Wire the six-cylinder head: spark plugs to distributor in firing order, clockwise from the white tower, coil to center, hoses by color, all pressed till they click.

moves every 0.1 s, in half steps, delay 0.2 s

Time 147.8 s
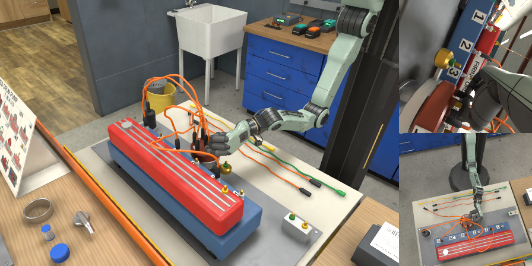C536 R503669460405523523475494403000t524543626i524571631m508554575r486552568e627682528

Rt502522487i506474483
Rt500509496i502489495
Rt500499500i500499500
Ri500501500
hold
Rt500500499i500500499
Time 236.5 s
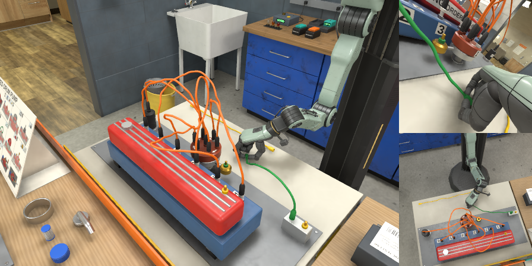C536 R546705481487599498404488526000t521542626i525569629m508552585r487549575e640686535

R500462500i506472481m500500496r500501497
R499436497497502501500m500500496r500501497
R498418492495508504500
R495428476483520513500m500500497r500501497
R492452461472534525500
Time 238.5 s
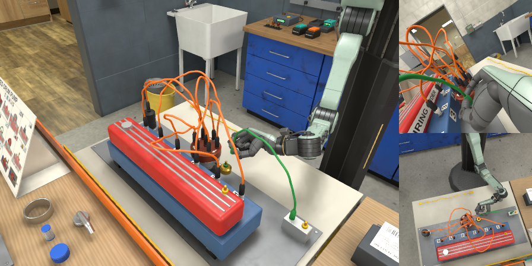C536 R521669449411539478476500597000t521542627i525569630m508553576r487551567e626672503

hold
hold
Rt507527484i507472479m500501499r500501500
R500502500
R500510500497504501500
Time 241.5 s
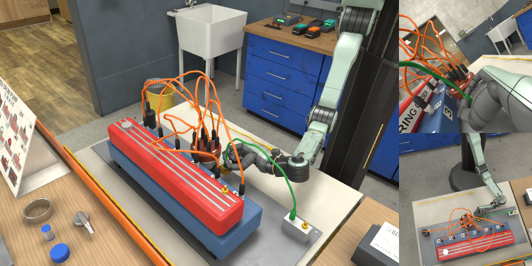C536 R519682450407530479478499597001t525542627i525569629m508554576r487552567e625672502

R497520498500510500500
R496520495500532500500
R497520498500536500500
R496520500501510498500
R495520501501480498500
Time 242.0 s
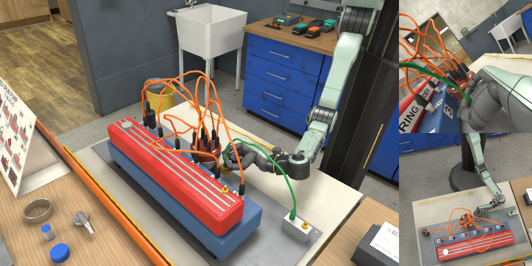C536 R519682450405529491490500600000t524543626i525569629m508554576r487552567e622668498

R496520502501464498500
R496516502501476498500
R498512499497506494500
R501506498496520491500
R503498499498514492500
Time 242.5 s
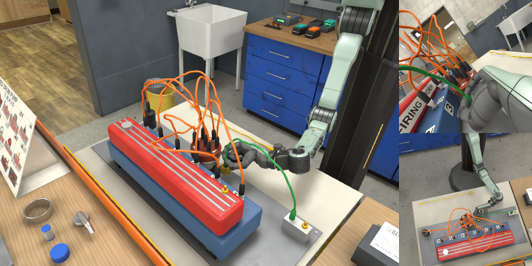C536 R519682449408533479479502598000t524542627i525569630m508554576r487552567e626673505

R502496501
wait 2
Rt502515492i503484491
Rt501500500i500499500
Rt501499500i501500500
Ri501501500
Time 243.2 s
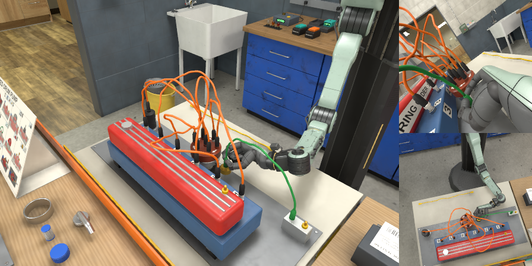C536 R520681450408535483483503598002t522541627i524569630m508554576r487552567e624671502

Rt500500499
Ri500500499
Rt500496499i499504499m500500501r500500501
Rt500494501i499507500m500499506r500498505
Ri498507500m500499507r500498506
Rt499498502i499503501m500500507r500499506
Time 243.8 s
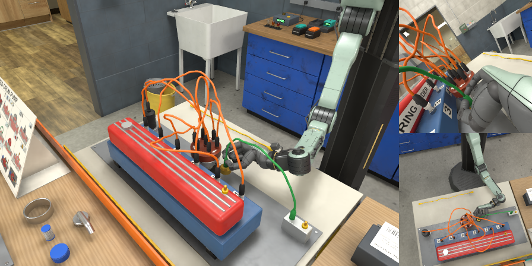C536 R520681450408535483483503598007t523538627i525573630m508554576r487552568e624671502

R506494501t499501501m500500507r500499507
R514486504i500499500m500499506r500499506
R538472501t500501500m500499505r500498505
R574456496
R592456497504494498500
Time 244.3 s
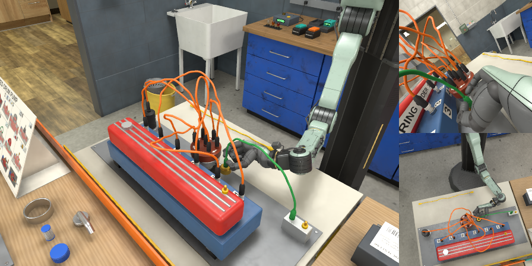C536 R524678450408535483483503598010t522535629i523578631m508552588r487549579e627673503

R587466506508482493500m500500501
R567482516512470486500
R539500529520460481500
R518514540524450479500
R513520546524446479500
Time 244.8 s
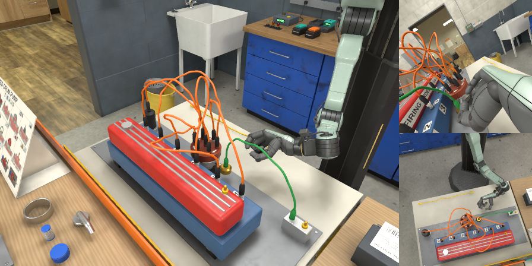C536 R543671451415544470466498594010t522536629i523577631m508552589r487548580e638681516

R513520546525444480500
R514518545526446483500
R515518546523448483500
R516520544522448485500
R516518541523450488500
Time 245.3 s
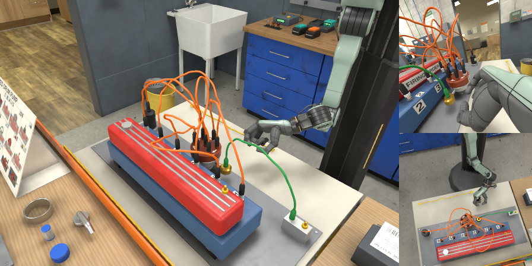C536 R548677462448568448423490563010t522536629i523577631m508552590r487548580e646687539

R516518541522450490500
R516520544520450489500
R518520545519450490500
R521520544518448492500
R522520545517448494500
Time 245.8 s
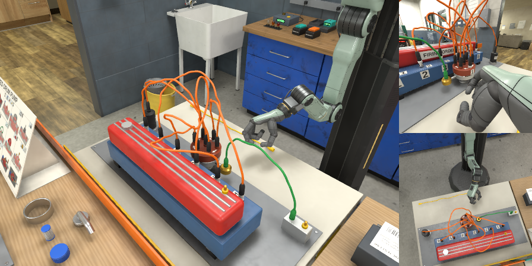C536 R555684476487584447401492513010t522536629i523577631m508552590r487548580e651688548

R525518549518446497500
R530516552517444498500
R534516557514440499500
R537516560514436499500
R533514556513444501500
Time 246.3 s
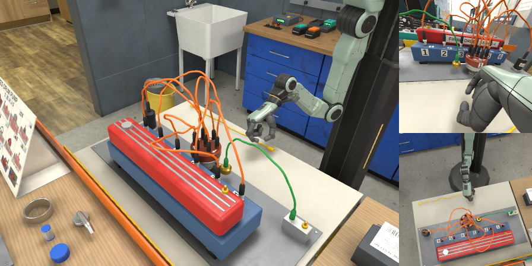C536 R564689490513591462408496460010t522536629i523577631m508552590r487548580e651688549

R526510543509458501500
R516506525505474499500
R506504510503488499500
R502502501503496499500
hold
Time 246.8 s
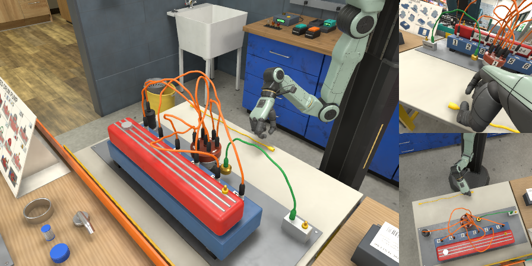C536 R570691501523594474426499432010t522536629i523577631m508552590r487548580e647688549

hold
R504512493
R509526489
R514542483
R515550481498498499500
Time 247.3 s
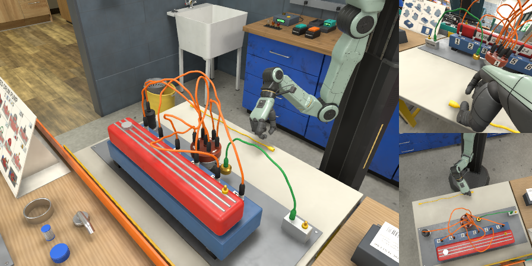C536 R571693500523594475427500432010t522536629i523577631m508552590r487548580e649688549

R512550486
R507542492500500500500
R504530498
R501518498t500501500i500498500
R500510500t500504500i501495500
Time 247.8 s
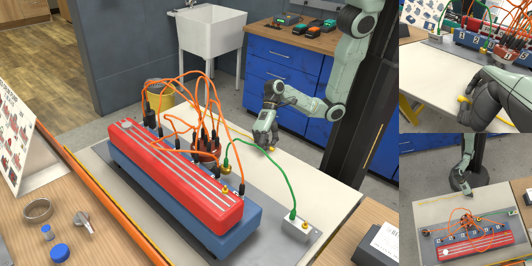C536 R574706496524594475428500431010t522536629i523577631m508552590r487548580e656688550

hold
R500502500i501495500
Rt500502500i500495500
Rt500502499i500495498
Rt502514493i503485491m500500497r500501497
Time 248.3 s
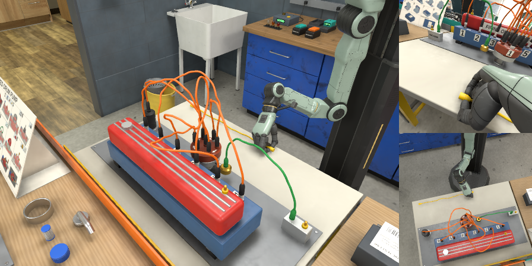C536 R574707496524594475427500431004t522539628i524572631m508552590r487548580e657688550

Rt503525485i505476483m500499496r500500496
Rt503523487i505479486
Rt503520490i503481489m500500496r500500497
Rt503515493i503485492m500500496r500500497
R500486500t502513495i502487494m500500496r500500497
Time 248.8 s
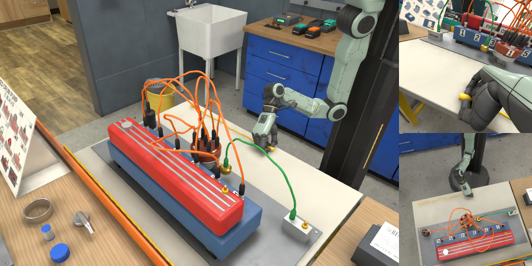C536 R574707496524594475427500431000t522541627i524569629m508552585r487548575e657688550

R500466500m500500496r500501497
R501438491501496503500t503513494m500500496r500501497
R501418478502492508500t504516492i504484491m500500496r500501497
R506432450505484519500t504519490i504481488m500501497r500501497
R510462423508476530500t504522488i505478486m500501498r500501497
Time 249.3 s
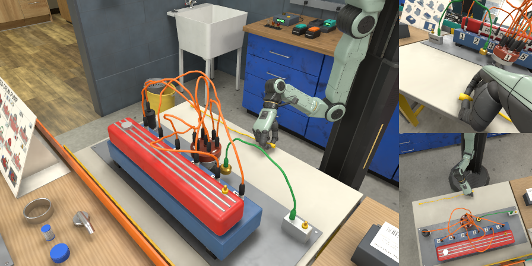C536 R574697495523594476429499430001t521541628i524570630m508552579r487549571e651688549

R513478406508472534500t505525486i506476484m500502498r500501498
R515480405508472539500t505528483i506474481r500502499
R517480406507472541500t505529482i506473480
R522480406507472541500
R523478407506472542500
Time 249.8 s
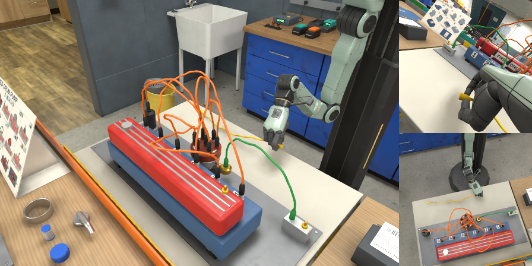C536 R576688473497599486449487415001t522541627i524569630m508554576r487551568e647687545

R524476406506474545500
R525476404505474547500
R527476400507472548500
R530476395508470551500
R532472387508468555500
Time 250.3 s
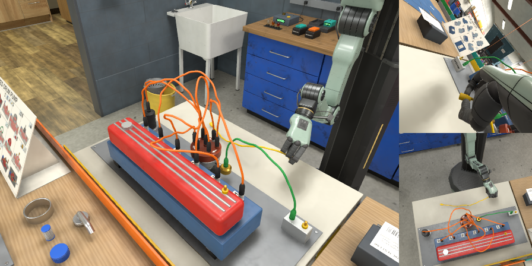C536 R581681447460591489480479404001t521542627i525569630m508554576r487552568e645687537

R534472384508470558500
R534474384508470558500
R534474384508470558500
R533474385508470558500
R505484395505476547500
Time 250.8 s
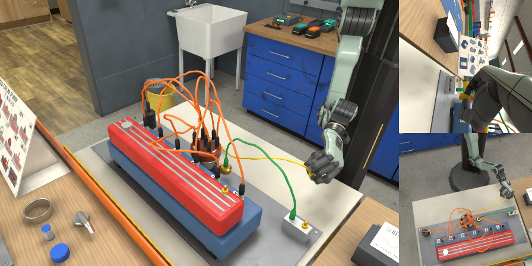C536 R588672415424561480516488402001t521542627i525569630m508554576r487552568e646684523

R464498410504486530500
R435510428501492514500
R427518442
R440520461
R462518478
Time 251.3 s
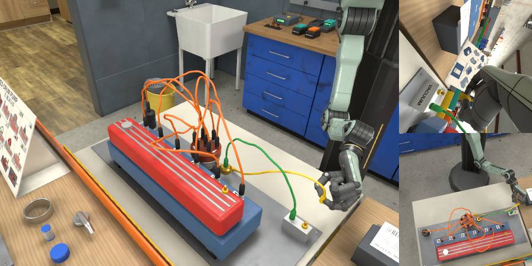C536 R582669390412537470532500405001t521542627i525569630m508554576r487552568e642679509

R480512491
Rt507528483
Rt506524486i505476483m500500499r500500499
Rt505520489i504479487m500501497r499501497
Rt504517492i503483490
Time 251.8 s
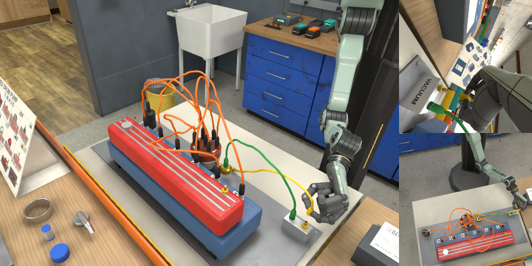C536 R575672385412537470533500405001t522542627i525569630m508554576r487552568e639677507

Rt503513494i503486492
Rt502512494i502487492m500500501r500500501
hold
R500500500
hold
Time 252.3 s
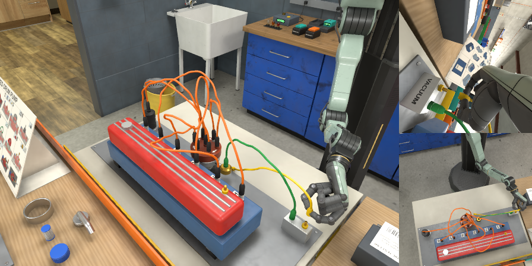C536 R575672385412537469533500406002t524541628i524570630m508555573r486552566e639677507

hold
R500510500498500503500i503487493m500499501r500499501
R499524502498500508500
R501532503497500510500t502515494i503485492
R502534501496502507500t502513494i502486492
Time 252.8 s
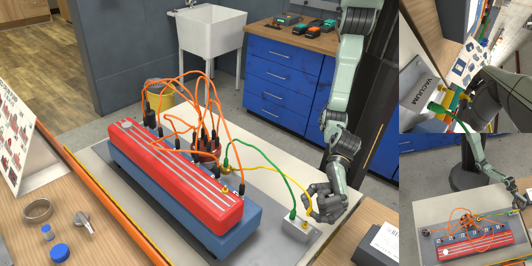C536 R575674385412535469533500405002t524540628i525570630m508554575r486552567e640678508

R502528501498506503500
R500518500499508502500t501515493i502485491
R500514500500496500500t502518492i502482489
R500510500500484500500t501514494i502486492r500500499
R499510502496494502500t502513494
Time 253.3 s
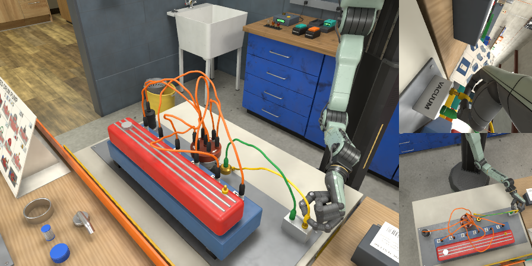C536 R575681385409531472529499404002t524540628i524569630m508554575r486552567e641679510

R497512501496510502500t502515493i503485491
R498510499497512501500t503518492i503482489
R500508500t503521490i504480487r500500501
Rt504524487i505477484
Rt505526485i506475483
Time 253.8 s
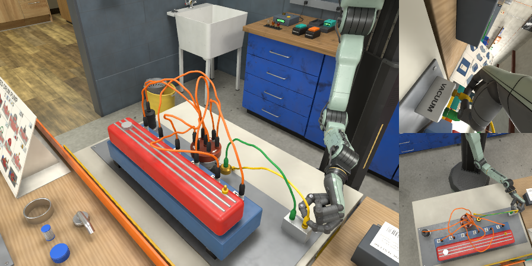C536 R575682385409529471529497404002t523541628i525569630m508554575r486552567e642679511

Rt505529483i507473480
R498506499
R497512501498492503500
R497520501497488505500
R497522501497500505500
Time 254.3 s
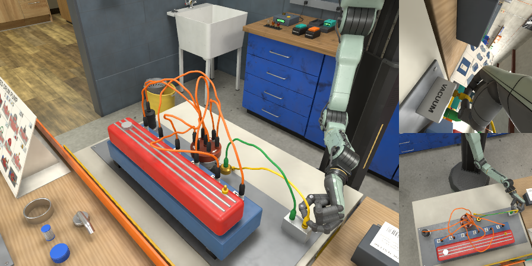C536 R575683385409529470530497405001t522541627i524569630m508554575r486552567e642680512

R496522500498516503500
R497524498499522502500
R496522500499516502500
R495522501500500500500
R495520501502486501500t506528483i506473481
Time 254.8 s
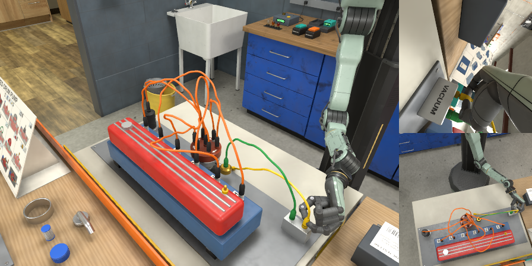C536 R575684385406524475524494403001t520542627i524569630m508554575r486552567e643679510

R495518501502482501500
R496518500502482501500
R496518500502482501500
R496518500503480499500
R496518500503486499500
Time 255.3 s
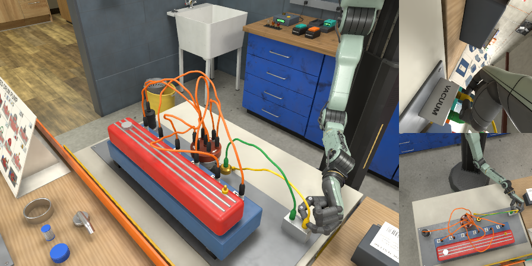C536 R575684385411523461538493408001t520542627i525569630m508554575r486552567e641681515

R496518500502500501500
R497518498502512501500
R497518498503518499500
R497518498503520499500
R497518498503520502500
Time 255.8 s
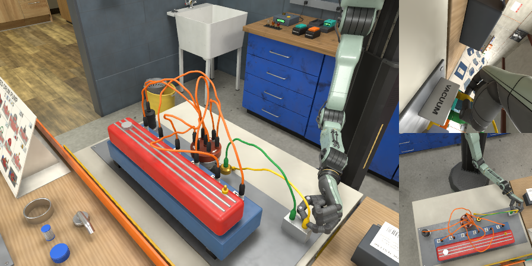C536 R575685385410524463536493407000t520542627i525569630m508554575r486552567e642681515

R495518497503520502500
R494518499503520499500
R496518500
R496518500502498501500
R495520501503486502500
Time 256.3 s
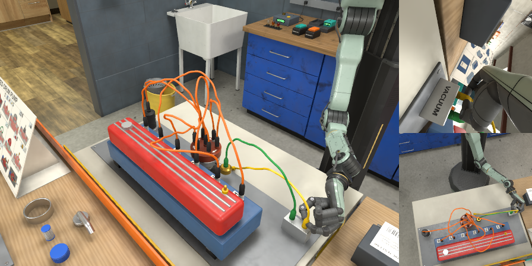C536 R575685385406524477522493403001t520542627i525569630m508554575r486552567e643679510

R495518501503482502500
R496520500503482499500
R496520500503482499500
R496520500503482502500
R496518500504490500500
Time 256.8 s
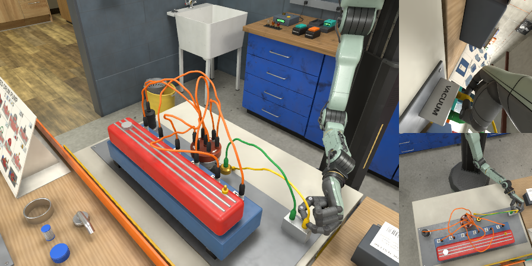C536 R575685385411524462537493408000t520542627i524570630m508554575r486552567e642681515

R497514498506504497500
R497512498509516496500i506472479
R498506499511520497500
R498500499508512498500
R500496500505504499500
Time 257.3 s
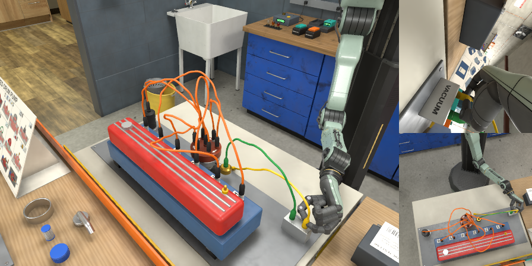C536 R575684385409527467533496406001t521542627i525569630m508554575r486552567e642680513

hold
hold
Rt505525484i505475482
Rt502512494i502487493
Rt499500500i500499500
Rt500499500i501500500
